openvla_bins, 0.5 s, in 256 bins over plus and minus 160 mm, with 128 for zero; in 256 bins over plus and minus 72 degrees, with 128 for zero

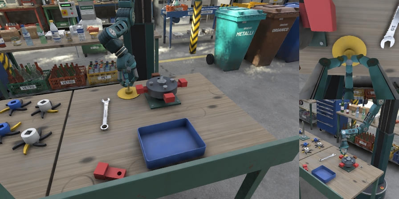R -111 -82 866, 3 81 59, -97 -12 21, 13, tips 0 -14 152, 12 7 151, -14 8 152. Base. Camera 478, -3 -82 -57

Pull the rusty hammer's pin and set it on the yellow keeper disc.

128 133 132 128 128 128 37 128 128 128 128 128 129 128 127 127 128 128 128
